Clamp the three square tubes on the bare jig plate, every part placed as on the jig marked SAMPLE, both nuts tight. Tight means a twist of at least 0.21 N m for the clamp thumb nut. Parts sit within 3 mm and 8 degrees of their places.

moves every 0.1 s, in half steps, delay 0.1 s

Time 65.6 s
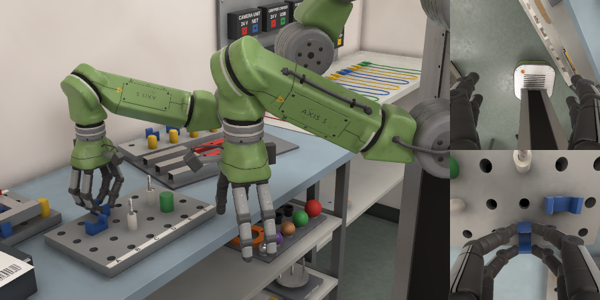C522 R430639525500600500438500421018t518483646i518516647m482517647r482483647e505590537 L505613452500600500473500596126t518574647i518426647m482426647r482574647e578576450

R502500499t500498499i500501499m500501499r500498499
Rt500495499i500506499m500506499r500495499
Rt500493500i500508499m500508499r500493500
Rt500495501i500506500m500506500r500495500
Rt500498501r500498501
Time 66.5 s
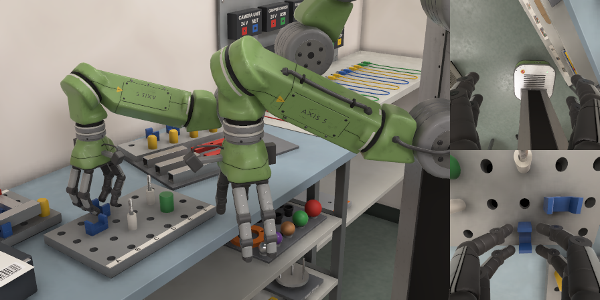C522 R430637525500600500439500421031t518476646i518524646m482524646r482477647e505589537 L505613452500600500473500596126t518574647i518426647m482426647r482574647e578576450

R506462531
R509472556500504500500
R512482575500506500500
R515492595499506498500
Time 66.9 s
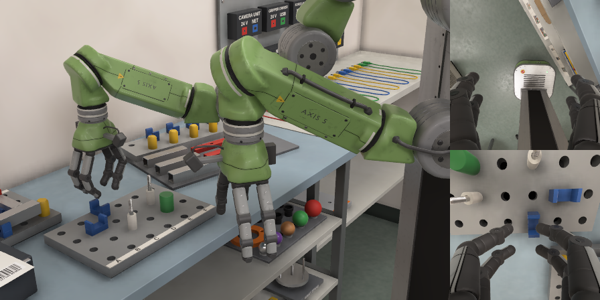C522 R431630534499600500437500423031t518476646i518524646m482524646r482477647e506589542 L505613452500600500473500596126t518574647i518426647m482426647r482574647e578576450

R514496606500506500500
R516498612502506499500
R518498613502508499500
R516498614502508499500
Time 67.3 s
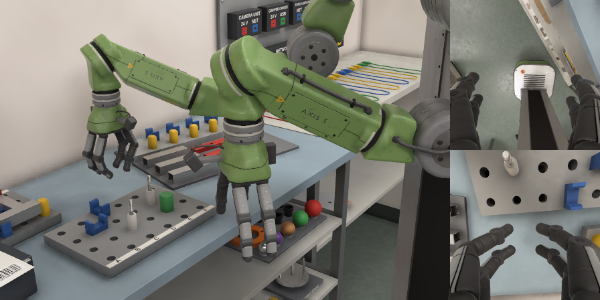C522 R434629557500600500433500426031t518476646i518524646m482524646r482477647e508590551 L505613452500600500473500596126t518574647i518426647m482426647r482574647e578576450

R516500614502508499500
R516498614500508500500
R518498613500508500500
R518498613502508499500
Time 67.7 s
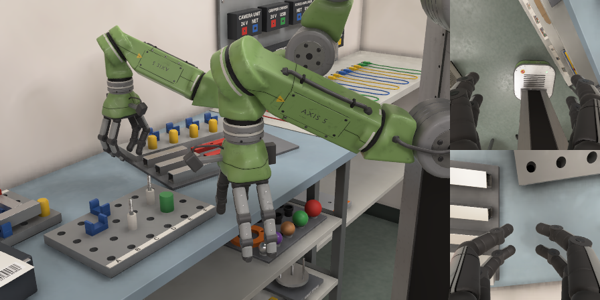C522 R438630581500600499429499430031t518476646i518524646m482524646r482477647e509588561 L505613452500600500473500596126t518574647i518426647m482426647r482574647e578576450

R518498613502508499500
R516496614502508499500
R518498611502508501500
R516496605502506501500
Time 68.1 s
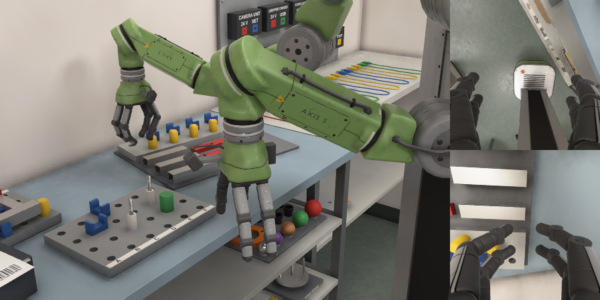C522 R441630606500600499425500434031t518476646i518524646m482524646r482477647e507585573 L505613452500600500473500596126t518574647i518426647m482426647r482574647e578576450

R516496597502506501500
R513498586502506501500
R511502572500506500500
R510508551
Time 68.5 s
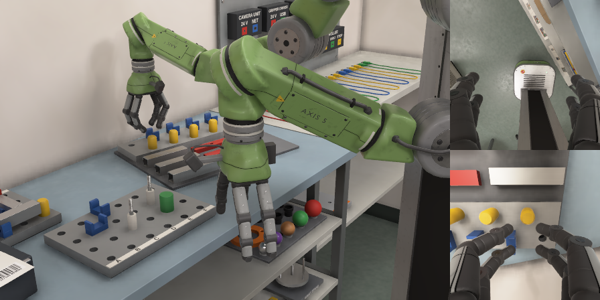C522 R444630627500600499422500438031t518476646i518524646m482524646r482477647e505579583 L505613452500600500473500596126t518574647i518426647m482426647r482574647e578576450

R506514531502502501500
R504512514
R503502503
hold
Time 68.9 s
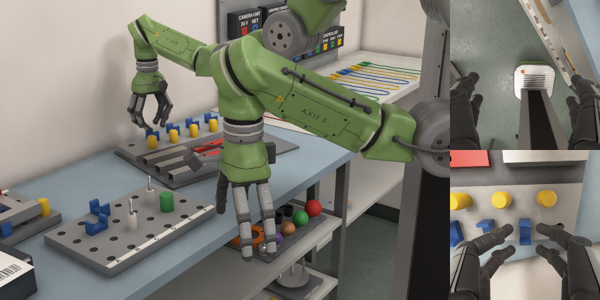C522 R445633633500600500421500439031t518476646i518524646m482524646r482477647e505578585 L505613452500600500473500596126t518574647i518426647m482426647r482574647e578576450

hold
hold
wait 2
R503498495
hold
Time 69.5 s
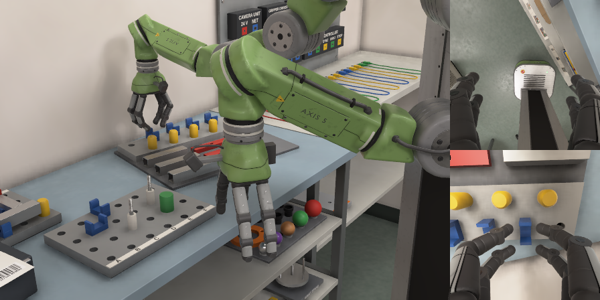C522 R445633633500600500421500439031t518476646i518524646m482524646r482477647e505578585 L505613452500600500473500596126t518574647i518426647m482426647r482574647e578576450

hold
hold
R502506499
R502514501
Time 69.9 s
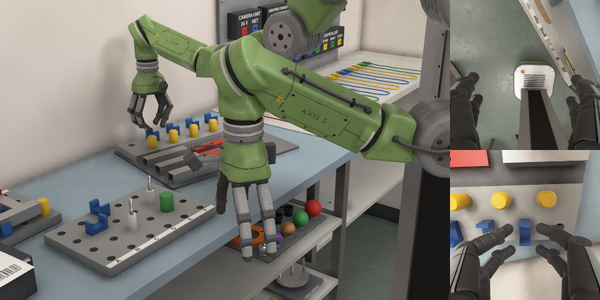C522 R445633633500600500421500439031t518476646i518524646m482524646r482477647e505578585 L505613452500600500473500596126t518574647i518426647m482426647r482574647e578576450

R502518499
R502516499
R501512498
R502508499
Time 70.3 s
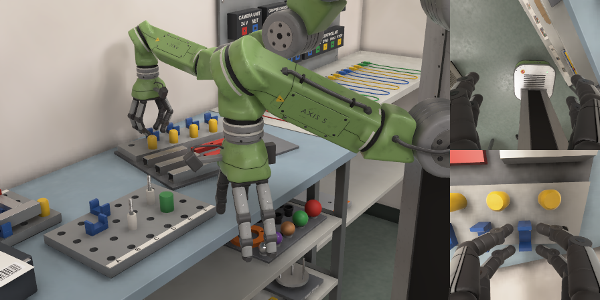C522 R445637633500600500421500439031t518476646i518524646m482524646r482477647e505579585 L505613452500600500473500596126t518574647i518426647m482426647r482574647e578576450

hold
hold
hold
Rt500505500i500495500m500496500r500505500
hold
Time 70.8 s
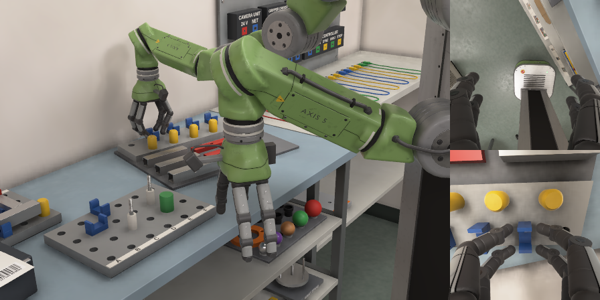C522 R445638633500600500421500439030t518477646i518523646m482523646r482477647e505579585 L505613452500600500473500596126t518574647i518426647m482426647r482574647e578576450

Rm500496500r500505500
Rt500505500i500495500m500496500r500505500
Ri500495500m500496500r500505500
Rt500505500m500496500r500505500
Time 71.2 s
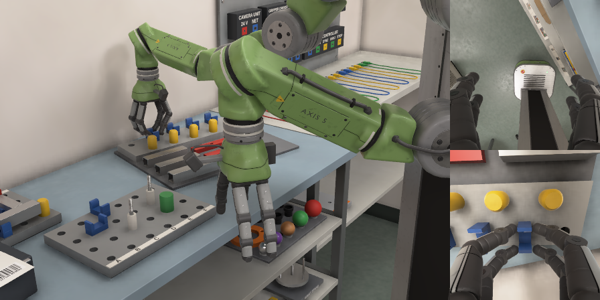C522 R445638633500600500421500439018t518483647i518517647m482518646r482483647e505579585 L505613452500600500473500596126t518574647i518426647m482426647r482574647e578576450

Rt500499500i500501500m500496500r500501500
Rt500507497i500490496m500491497r500510496
Rt500519491i500472486m500474487r500528486
Rt500530484i500459474m500460475r500541473
R503490497t500531482i500457471m500458472r500543470
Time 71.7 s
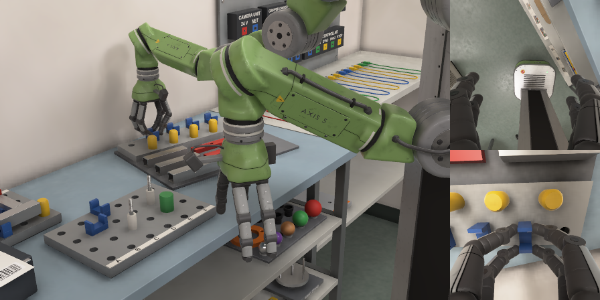C522 R445638633500600500421500439014t518485646i518515646m482516646r482486646e505579585 L505613452500600500473500596126t518574647i518426647m482426647r482574647e578576450

R503474497
R502456499
R501444498r500542471
R504442482500498500500
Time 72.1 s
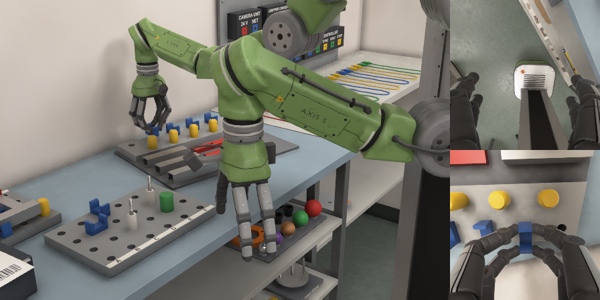C522 R445632633500600500421500439013t518486645i518515646m482516645r482487646e505578585 L505613452500600500473500596126t518574647i518426647m482426647r482574647e578576450

R504448453500496500500
R504460424499494498500
R504476401498492499500
R503488389498492499500
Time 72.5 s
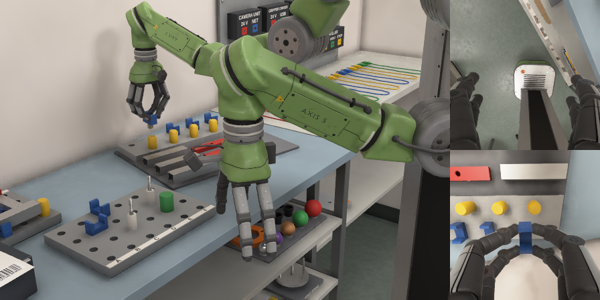C522 R445622622500600501423500436013t518486645i518515646m482516645r482487646e507581577 L505613452500600500473500596126t518574647i518426647m482426647r482574647e577576450

R504494385499492498500
R503498383499492498500
R505500381498490499500
R505500381498490499500
